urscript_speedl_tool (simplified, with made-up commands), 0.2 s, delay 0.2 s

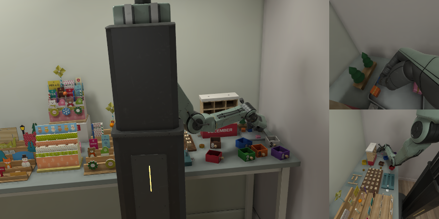R 472 744 1748, -20 73 65, 98 12 17, 0, tips 19 44 149, 22 62 150, 8 53 86, -13 49 77. Base. Camera 781, -2 33 94, 100 5 0

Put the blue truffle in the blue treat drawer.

speedl(in_tool([0.025, -0.016, -0.044, 0.00, 0.00, 0.00]), a=5)
rq_move(255)
set_thumb([0.000, 0.000, 0.000])
set_index([0.000, 0.000, 0.000])
set_middle([0.000, 0.000, 0.000])
set_ring([0.000, 0.000, 0.000])
set_base([0.000, 0.000, 0.00])
